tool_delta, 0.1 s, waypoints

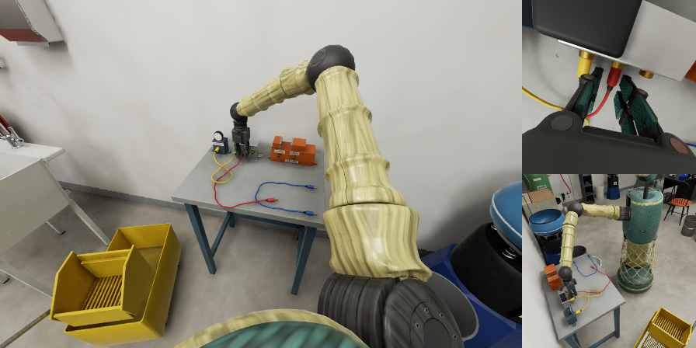R -98 571 878, 0 100 3, 98 1 -22, 31. Base. Head -40 39. Camera 628, 0 63 78, 100 0 0

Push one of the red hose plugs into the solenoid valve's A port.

R501501500500500499499 B500500500 E502500
